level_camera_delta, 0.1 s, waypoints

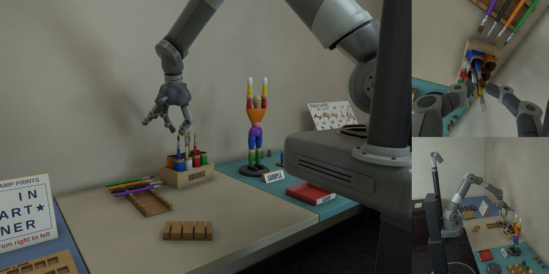R -103 178 1033, 1 95 31, -87 -14 48, 17, tips 0 -21 175, 30 121 160, 0 19 177, -30 122 159. Base. Camera 403, 0 20 98, 100 0 0

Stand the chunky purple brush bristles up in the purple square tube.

R455561444492529520499t500500500i500502497m500500501r500503498 B500500500
